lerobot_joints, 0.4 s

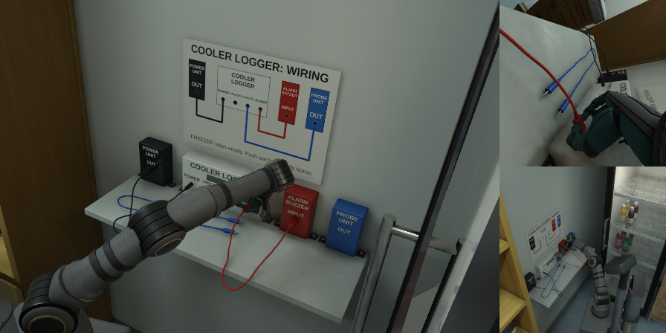R joints 68 46 41 56 15 80 -127, 496 -292 47, 44 -13 -89, 22 97 -3, 6, tips 19 25 91, 16 50 91, 6 38 52. Torso joints 448. Base. Camera -459 -454 746, 85 15 -51, 21 -97 7
{"j1.pos": 68.2, "j2.pos": 46.0, "j3.pos": 41.2, "j4.pos": 56.3, "j5.pos": 14.7, "j6.pos": 80.4, "j7.pos": -127.0, "grip.pos": 7, "thumb_x.pos": 19.2, "thumb_y.pos": 25.3, "thumb_z.pos": 90.8, "index_x.pos": 15.5, "index_y.pos": 50.0, "index_z.pos": 91.2, "middle_x.pos": 5.7, "middle_y.pos": 37.7, "middle_z.pos": 52.4, "t1.pos": 447.7, "forward.pos": 0.0, "left.pos": 0.0, "turn_left.pos": 0.0}

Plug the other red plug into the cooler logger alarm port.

{"j1.pos": 66.2, "j2.pos": 48.2, "j3.pos": 40.7, "j4.pos": 52.4, "j5.pos": 13.9, "j6.pos": 81.6, "j7.pos": -126.4, "grip.pos": 0, "thumb_x.pos": 18.4, "thumb_y.pos": 47.7, "thumb_z.pos": 77.4, "index_x.pos": 19.4, "index_y.pos": 30.8, "index_z.pos": 77.3, "middle_x.pos": 5.7, "middle_y.pos": 37.5, "middle_z.pos": 53.1, "t1.pos": 447.7, "forward.pos": 0.2, "left.pos": 0.0, "turn_left.pos": 0.0}
